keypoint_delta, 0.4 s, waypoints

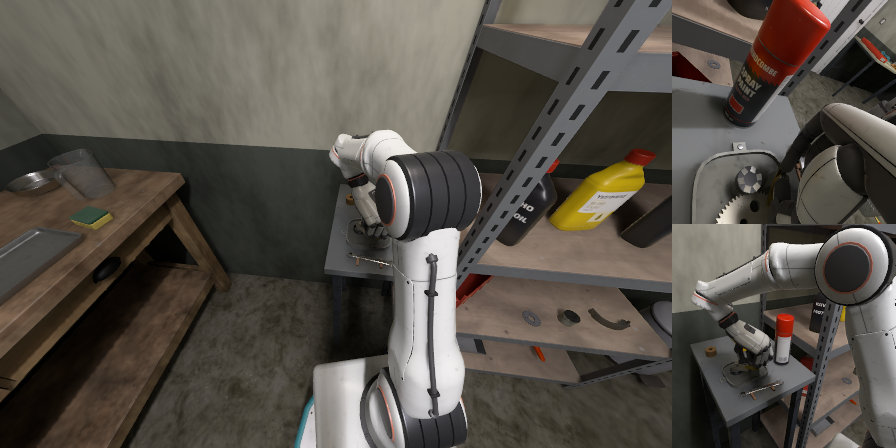R 136 566 522, -1 100 1, 69 1 -73, 1, tips 24 49 155, 25 82 157, 9 61 93, -13 57 83, -31 58 75. Base. Camera 616, 0 70 71, 100 0 0

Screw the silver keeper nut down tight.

R499498502489499483512499516t500500500i500502500m500500508r500499506l501498503 B500500500
